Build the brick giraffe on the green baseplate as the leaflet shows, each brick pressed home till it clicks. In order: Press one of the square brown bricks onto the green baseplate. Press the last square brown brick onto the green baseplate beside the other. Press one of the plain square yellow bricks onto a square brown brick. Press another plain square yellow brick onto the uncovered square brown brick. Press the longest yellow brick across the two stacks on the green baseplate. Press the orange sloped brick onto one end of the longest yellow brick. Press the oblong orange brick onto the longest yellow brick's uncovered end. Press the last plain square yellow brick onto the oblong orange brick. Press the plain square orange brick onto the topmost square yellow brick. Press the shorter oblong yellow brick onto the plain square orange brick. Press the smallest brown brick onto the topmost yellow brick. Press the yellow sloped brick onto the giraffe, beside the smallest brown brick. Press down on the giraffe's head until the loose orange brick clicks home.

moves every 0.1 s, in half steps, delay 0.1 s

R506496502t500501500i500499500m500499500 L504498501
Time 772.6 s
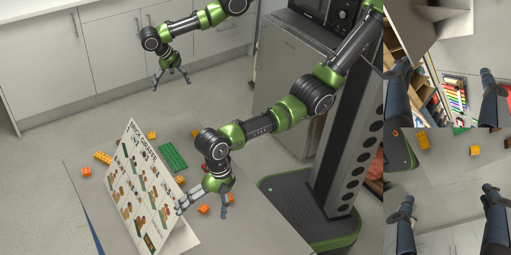C542 R472748584500600500403500477126t500425646i512574647m488574647e534662598 L502741419460588474588545517126t500575645i512426647m488426647e583680476

R504496500501504503500t500509500i500491500m500491500 L506494496
R500498494502508507500t500512500i500488500m500488500 L510488489
R498498489502516511500t500511500i500489500m500489500 L519480477
R494498481505522517500t500510499i500490499m500490499 L528474470
R488496474505530521500t500511500i500489500m500489500 L543472465
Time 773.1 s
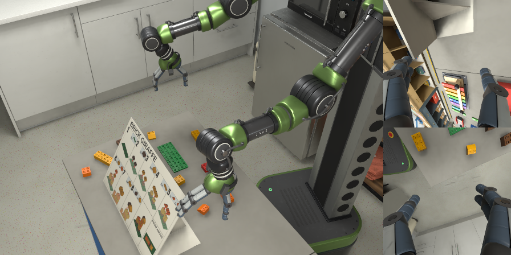C542 R470748581493600503401494486101t500440646i512558647m488558647e537665598 L505738415460588474588545517126t500575645i512426647m488426647e584680474

R486496469504534525500t500511500i500489500m500489500 L557474466500498500500t500499500i500501500m500501500
R486492469500538528500t500512500i500488500m500488500 L568482478502496501500t500491500i500509500m500509500
R489490466498540527500t500511500i500489500m500489500 L574496496t500488500i500512500m500512500
R497486467497542525500t500511500i500489500m500489500 L575510517501494503500t500489500i500511500m500511500
R506482466496544522500t500511500i500488500m500488500 L572522531t500489500i500511500m500511500
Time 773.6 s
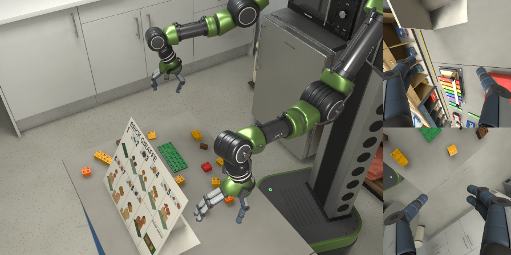C542 R467747575478597507403477511071t500456646i512543647m488543647e545674597 L518737411460588474587545520110t500564646i512437647m488437647e594686475

R518478468496546518500t500512500i500488500m500488500 L568532547502494501500t500489500i500511500m500511500
R529474468494546515500t500504499i500497499m500497499 L566540557502494501500t500489500i500511500m500511500
R542472468494546511500t500514497i500489498m500489498 L570550569503496499500t500489500i500511500m500511500
R552470468491548507500t500503500i500497500m500497500 L573558578505498498500t500489500i500511500m500511500
R561468469490546503500t500512498i500490499m500490499 L576564588506500496500t500489500i500511500m500511500
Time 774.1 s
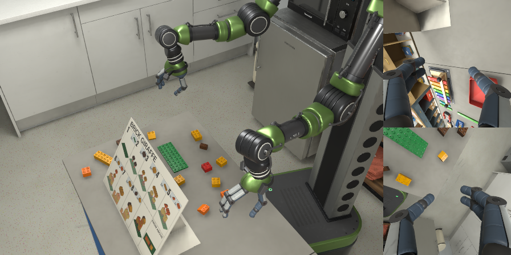C542 R473741567471595513416468544042t500471644i512530646m488530646e556684597 L532746423461588474586545523078t500548646i512453647m488453647e608696486

R564466472489544500500t500497501i500501501m500501501 L577568592507500494500t500489500i500511500m500511500
R565466475490542498500 L577568597507502492500t500489500i500512500m500512500
R568466476490540498500 L575568596510502491500t500497499i500503499m500503499
R568468478489536496500 L575566598510504489500t500487497i500510498m500510498
R569468481489532496500 L575566596511504487500t500498500i500502500m500502500
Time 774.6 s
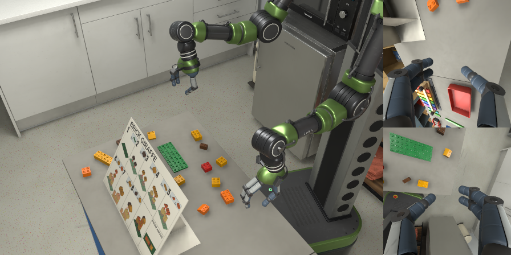C542 R487734562475596514433473569045t500468645i512530647m488530647e568691598 L548761443466592479589539525052t500535645i512466646m488466646e623702499

R569468481489530494500 L577562597511506487500t500488498i500509499m500509499
R573468482489528494500 L579560598511508487500t500501501i500499501m500499501
R571468486488528491500 L582558596512508485500i500500501m500500501
R571468488488526491500 L584556595510508485500i500498501m500498501
R571468488489524490500 L587554592510508485500
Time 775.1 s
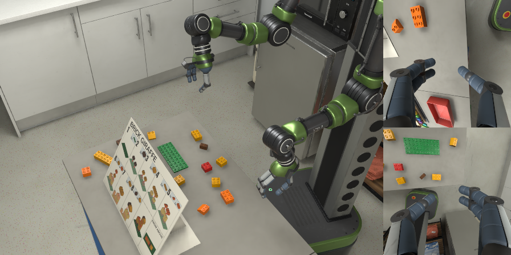C542 R502728558483598510449482584046t500468645i512530647m488530647e577696600 L565774464475596488593527523045t500531645i512469647m488469647e637703509

R571468488491522490500 L592552592510510485500
R572468490492520488500 L595548589511510483500t500501500
R572466490492520488500 L598544586509510482500
R571468492490518488500 L602542582509510482500
R571468492490518488500 L607540580509512482500
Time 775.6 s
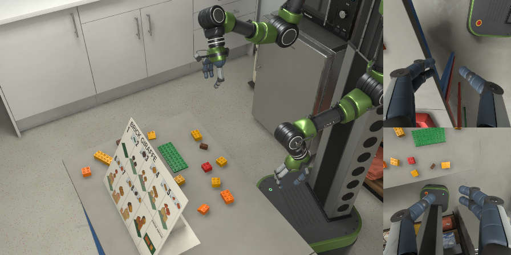C542 R518720555493600505462493592046t500468645i512530647m488530647e585699603 L587785484488599497598513517046t500532645i512469647m488469647e652702515

R566470495492514488500 L611538575508512484500
R559474496493512491500 L612538571506514485500
R546478498495510492500 L614538566504514489500
R537484499496508494500 L618538561503516491500
R524488498498506495500 L623536554503516491500
